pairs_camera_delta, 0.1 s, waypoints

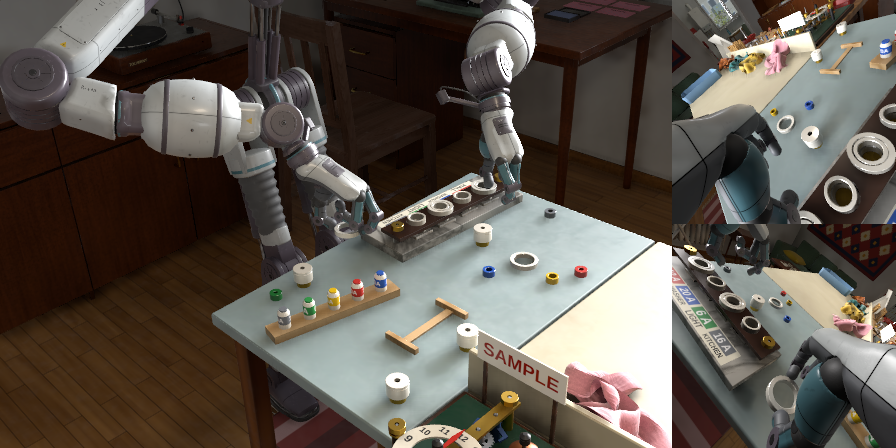R 22 15 1620, 7 87 50, 89 17 -43, 30, tips 23 23 136, 24 92 137, 9 55 80. L 336 -64 1691, 6 86 51, -29 -47 83, 36, tips 23 -20 140, 23 -96 141, 9 -56 86. Base. Camera 1673, -6 -86 -51

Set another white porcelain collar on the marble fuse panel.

R: position x=+123 y=-43 z=+23 rotation rx=+0.2 ry=-0.1 rz=+0.0 grip=-15 thumb thumb_x=+0 thumb_y=+4 thumb_z=+0 index index_x=+1 index_y=-4 index_z=-1 middle middle_x=+0 middle_y=+0 middle_z=+0 | L: position x=+27 y=+83 z=-106 rotation rx=+0.4 ry=+10.8 rz=+6.6 grip=+1 thumb thumb_x=+0 thumb_y=+0 thumb_z=+0 index index_x=+0 index_y=+1 index_z=+0 middle middle_x=+0 middle_y=+1 middle_z=+7 | base forward=+0 left=+0 turn_left=+0.0
